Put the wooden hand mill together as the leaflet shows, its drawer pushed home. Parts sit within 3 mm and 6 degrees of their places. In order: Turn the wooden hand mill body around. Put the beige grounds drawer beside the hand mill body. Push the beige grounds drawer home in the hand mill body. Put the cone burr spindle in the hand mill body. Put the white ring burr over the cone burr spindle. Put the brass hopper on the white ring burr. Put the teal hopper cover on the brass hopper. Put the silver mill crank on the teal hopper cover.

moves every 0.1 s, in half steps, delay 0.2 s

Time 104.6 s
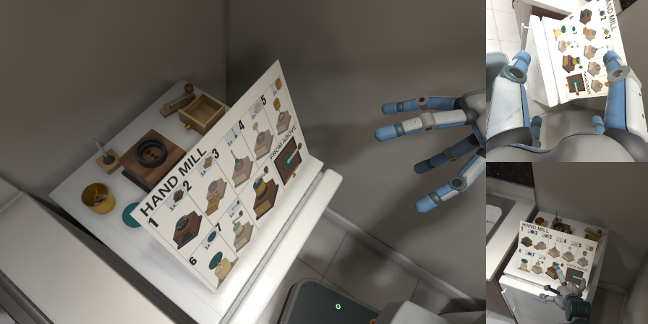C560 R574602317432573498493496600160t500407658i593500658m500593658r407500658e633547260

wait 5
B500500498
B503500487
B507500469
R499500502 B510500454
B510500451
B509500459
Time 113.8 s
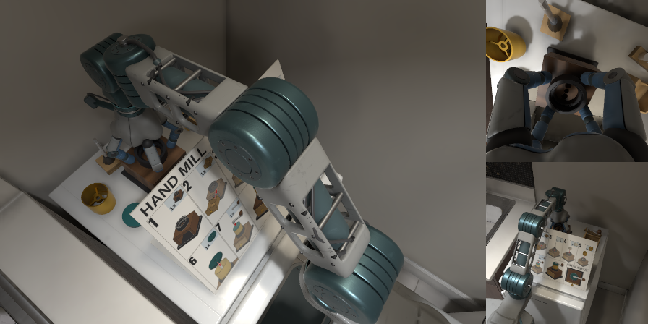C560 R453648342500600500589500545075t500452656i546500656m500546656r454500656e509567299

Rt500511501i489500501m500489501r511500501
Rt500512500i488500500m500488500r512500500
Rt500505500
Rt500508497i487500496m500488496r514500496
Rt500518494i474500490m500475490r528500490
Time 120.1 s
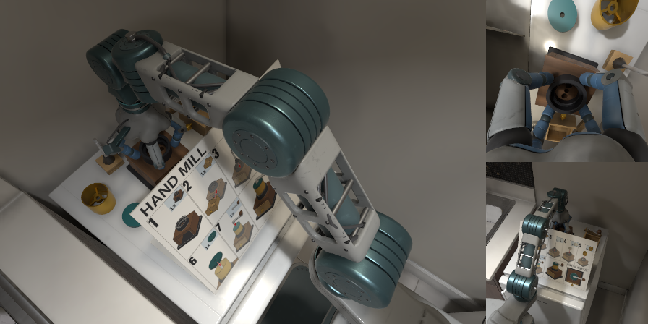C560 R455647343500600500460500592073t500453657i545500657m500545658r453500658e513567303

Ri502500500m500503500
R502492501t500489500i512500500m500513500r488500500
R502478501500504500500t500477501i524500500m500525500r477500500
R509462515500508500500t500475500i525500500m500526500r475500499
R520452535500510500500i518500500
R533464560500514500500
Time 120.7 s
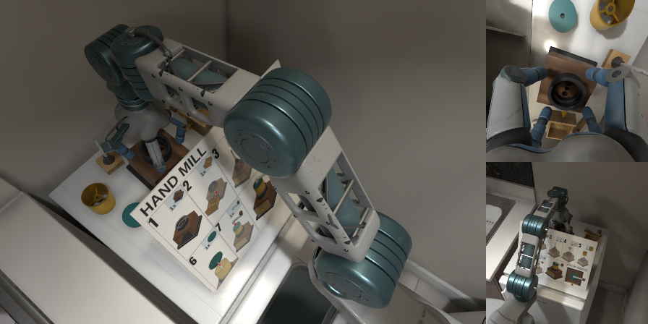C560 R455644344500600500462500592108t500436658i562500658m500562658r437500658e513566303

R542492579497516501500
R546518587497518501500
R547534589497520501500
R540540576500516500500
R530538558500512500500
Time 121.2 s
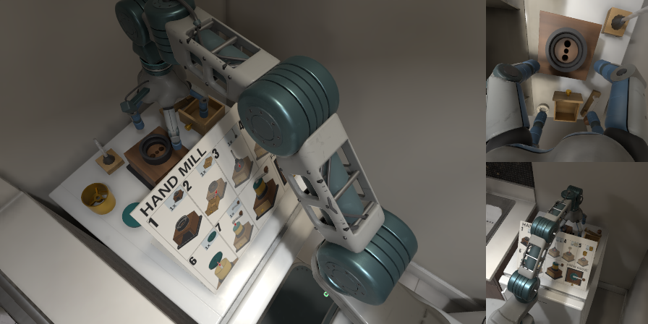C560 R465641362499600499475501597131t500425657i575500658m500575658r425500657e517569311

R517530538500508500500
R508522521
R504514510502502501500
R501508503
R500504500
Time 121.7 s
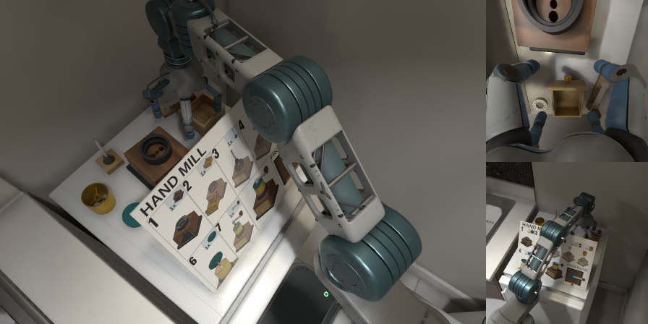C560 R471649374500600498484502599131t500425657i575500658m500575658r425500657e519577321

hold
hold
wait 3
R500502500
R499504502
hold
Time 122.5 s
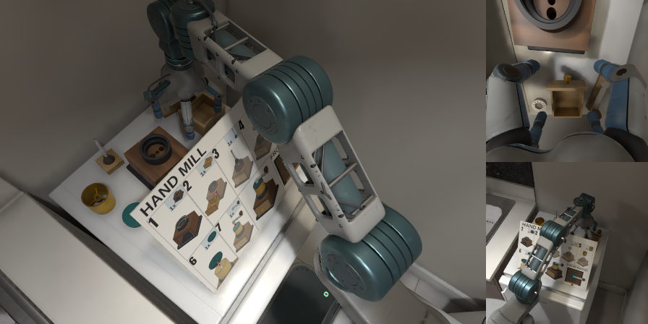C560 R471650374499600499484501599131t500425657i575500658m500575658r425500657e519577321

R500500500
hold
R500502500
R496512498
R495524496
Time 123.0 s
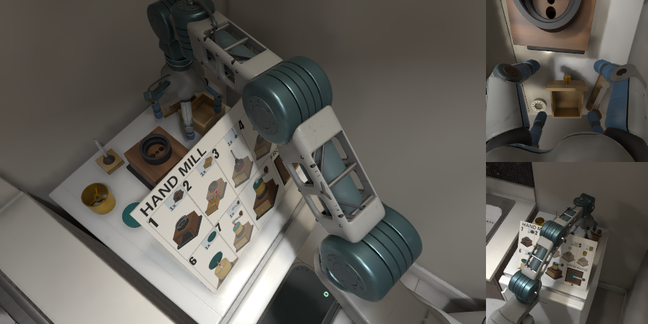C560 R471651374499600499484501599131t500425657i575500658m500575658r425500657e519577321

R495536496
R496542498499500502500
R498538499
R500530500t500507501i495500500m500495500r507500501
R501518498t500513501i489500500m500489500r513500501
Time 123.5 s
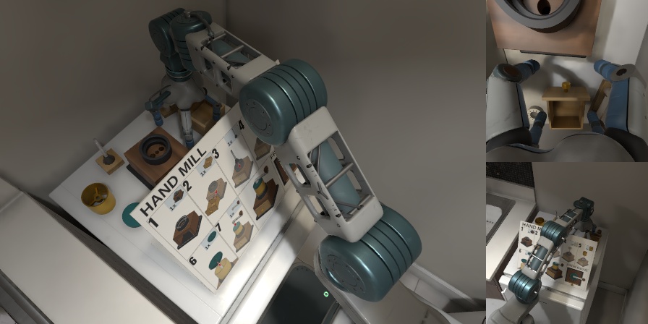C560 R470659374499600498484501599131t500425657i575500658m500575658r425500657e518579321

R500508500t500512500i489500500m500489500r512500500
Rt500499500i501500500m500499500r501500500
R500500500t500498500i499500501m500495501r505500501
Rt500502500i493500501m500488501r512500501
Rt500507500i487500500m500484500r516500500
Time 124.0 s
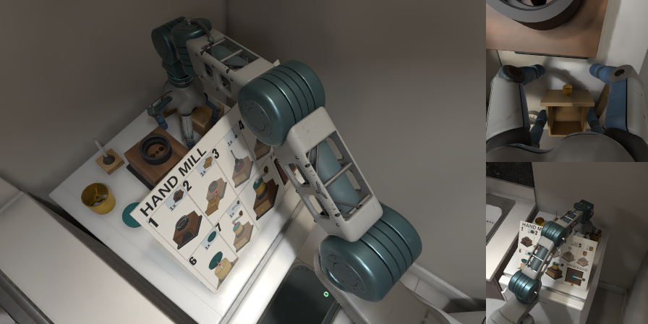C560 R470662374499600498484501599118t500433658i568500658m500570658r431500658e517580322

Rt500506500m500485500
hold
R500498500
R502488501t500498499i506500499m500493499r506500499
R503472503m500491499r507500499
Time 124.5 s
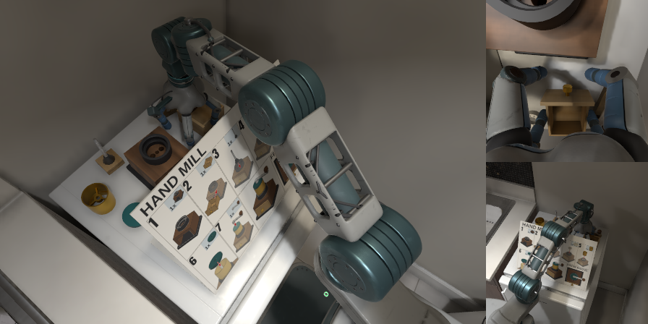C560 R470662374499600498484501599110t500440658i556500658m500569658r433500658e517580322

R511456509m500490499r508500499
R520446515t500499500m500489500r510500500
R526448520500496500500m500488500r511500500
R529456523502490501500m500487500r513500500
R527470523503484503500m500486500r514500500
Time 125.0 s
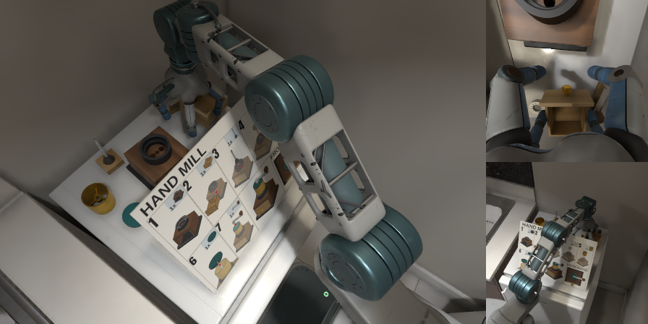C560 R474651377498600499483501599111t500438657i562500657m500568657r432500657e521577322

R524476521503480503500m500485500r515500500
R524478519503478503500m500484500r516500500
R523480518503478503500m500483500r517500500
R517486512504470502500m500482500r518500500e522494509
R507494505503456499500m500481500r519500500e515500506
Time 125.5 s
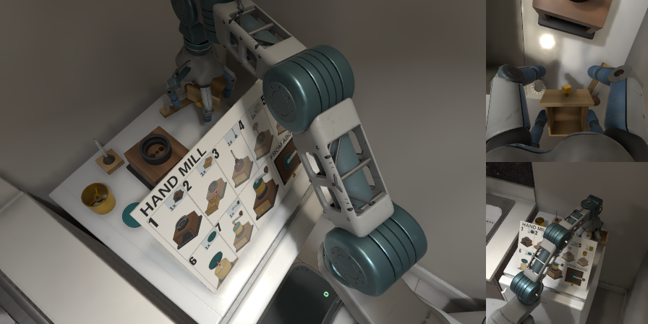C560 R480645382495600501467498595111t500438657i562500657m500568657r432500657e526574324

R500498500503444499500m500480500r520500500
R498500499503434499500m500479499r521500499
R500500500504426500500m500478499r522500499
R502500501504422500500m500477499r523500499
R500498500504418500500m500476499r524500499
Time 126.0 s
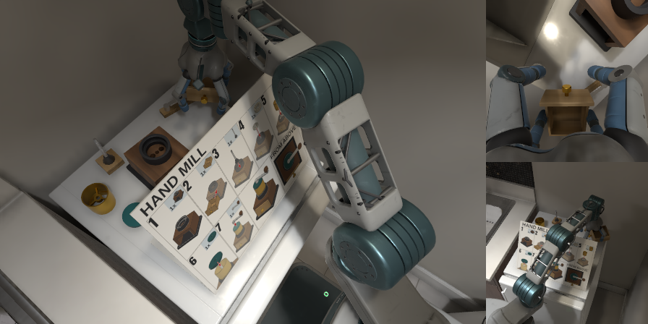C560 R481644383495600501426496567111t500438657i562500657m500567657r432500657e529574326

R498498499504414500500m500475499r525500499
R500500500505412498500m500474498r526500498
R500500500505412498500r527500498
R500498500504414500500m500473498r528500498
R500500500504418500500m500472498r529500498
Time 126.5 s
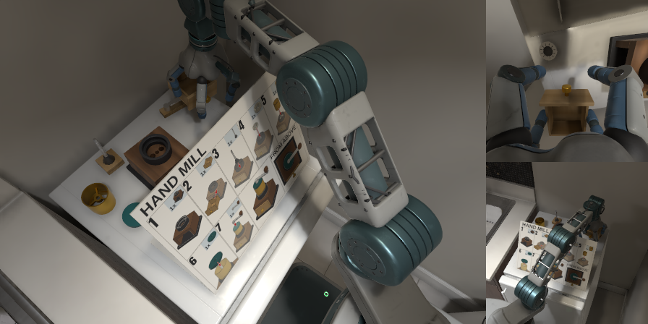C560 R482644383495600501401495486110t500438657i562500657m500567657r433500657e531575327

R500500500504424500500m500471497r530500497
R500498500504430500500m500470497r531500497
R500498500504438500500m500469497r532500497
R501500498503446499500r533500497
R502510496503454499500m500468496r534500496
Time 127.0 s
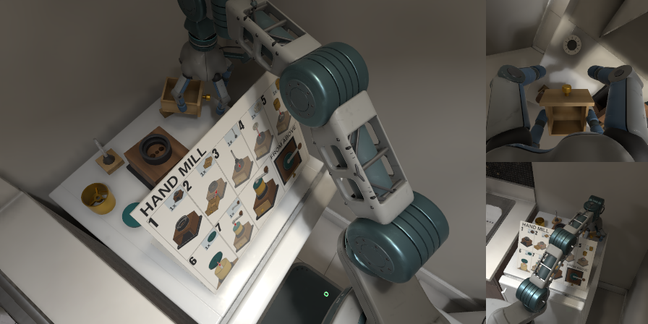C560 R482644383495600501430497429110t500438657i562500657m500567657r433500657e532576328

R502522494502460496500m500467496r534500496
R504524491502464496500m500466496r535500496e504512500
R502520490502464496500m500465496r536500496
R504518491502462496500m500464495r537500495
R502518490500462496500m500463495r538500495
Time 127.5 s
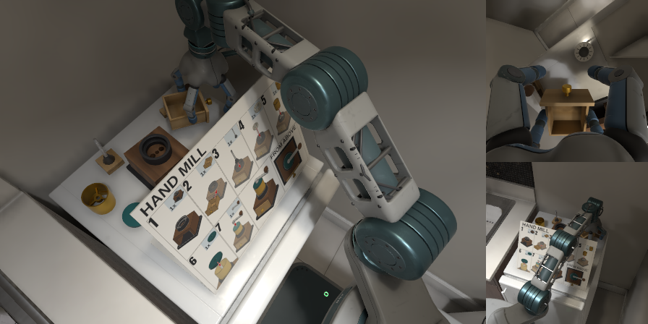C560 R482648381497600501464500407110t500438657i562500657m500567657r433500657e533578328

R500518489500464496500
R502518490502464496500m500462494r539500494
R503518488501468498500m500461494r540500494
R501518487501474498500m500460494
R499516491501484498500m500459493r541500493
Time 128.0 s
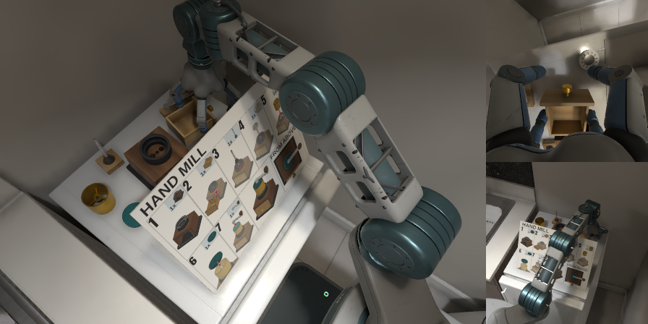C560 R483654378501600501501501400110t500438657i562500657m500567657r434500657e533580327

R499514493r542500493
R498510495m500458493r543500493
R500508496m500457492
Rm500456492r544500492
hold
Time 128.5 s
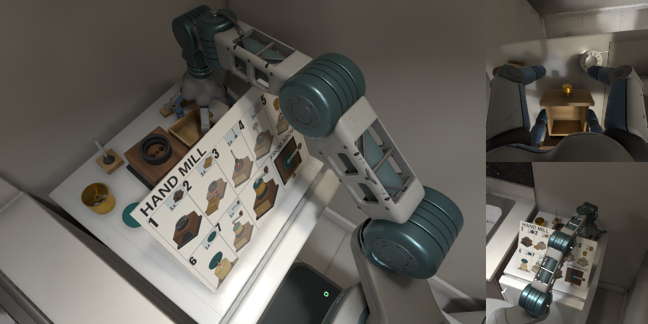C560 R483657377501600501508501400110t500438657i562500657m500567657r434500657e533580326

Rm500455491r545500491
Rm500454491r546500491
hold
Rm500453491r547500491
hold
R497500497499498502500r548500490
R496502494m500452490
R494504493497500501500
R494504493497500501500
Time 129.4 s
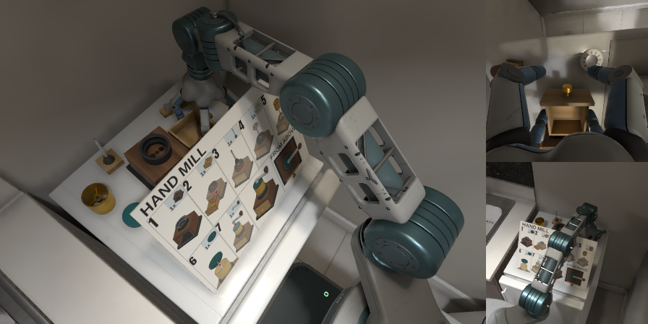C560 R482658376501600501508501400110t500438657i562500657m500567657r434500657e533580326

R494502493
R493498491t500494500i506500500m500457493r543500493
R493498491t500492500i508500500m500459494r540500494
R493500491m500459495r540500495
R500500500m500459495r539500495
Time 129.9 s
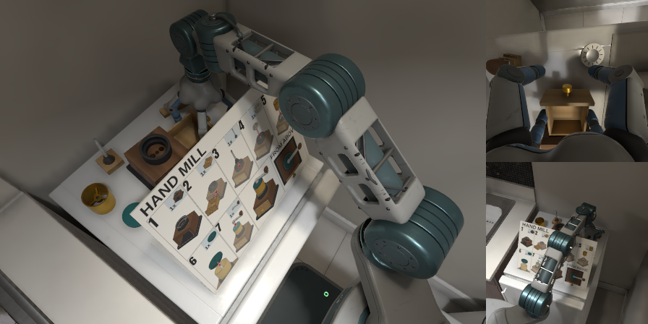C560 R481658374500600500508500400114t500434657i565500657m500567657r434500658e532580326

Rm500459495r537500495
Rm500459495r536500495
Rm500460495r536500496
Rm500461495r535500496
Rr534500496
R500500500m500462495
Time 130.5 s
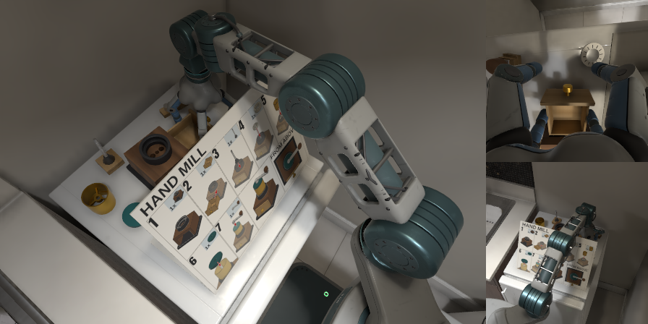C560 R481658374500600500508500400119t500430657i569500657m500567658r434500658e532580326

R501498503499498502500m500463496r533500497
Rr532500497
hold
Rm500465496r532500497
R499500497r531500497
R496500494m500466496
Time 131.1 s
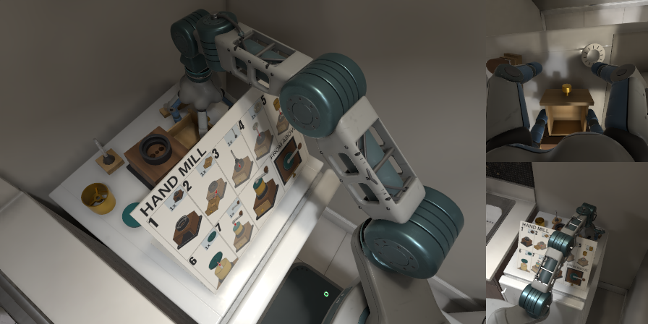C560 R481658374500600500509500400118t500430657i570500657m500567658r433500658e533580326

R493500491m500467496r530500497
R493498491
R493498491m500468497r529500497
R493500491m500469497r528500497
R492500492m500470497
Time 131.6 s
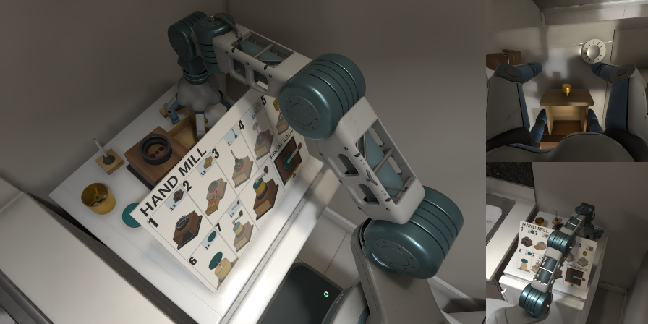C560 R480658373500600500509500400118t500430657i570500657m500567658r433500658e532579325

R492500492500498500500r527500497
R492500492m500471497
R493500491m500472497
R494500493r526500498
R494500493m500473497
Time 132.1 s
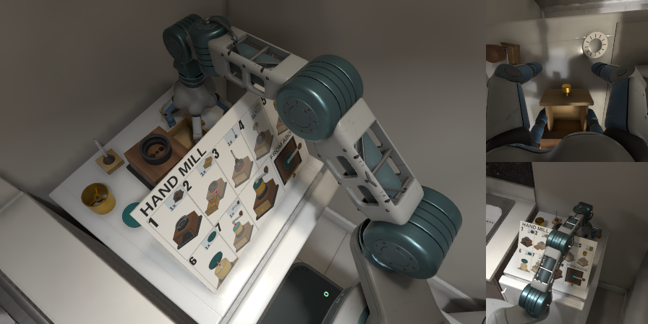C560 R478658370500600500510500400118t500430657i570500657m500567658r433500658e531579324

R494500493m500474498r525500498
R493498491
R493498491m500475498r524500498
R494500493m500476498
Rm500477498r523500498
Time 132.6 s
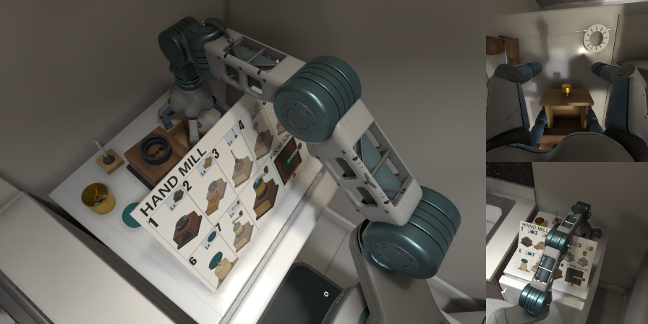C560 R476658368500600500510500400118t500430657i570500657m500567658r432500658e530579323

hold
Rm500478498r522500499
hold
Rt500492500i509500500m500487501r513500501
R503498503m500490502r511500502
R505498504m500492502r509500502
R503498503m500493501r507500502
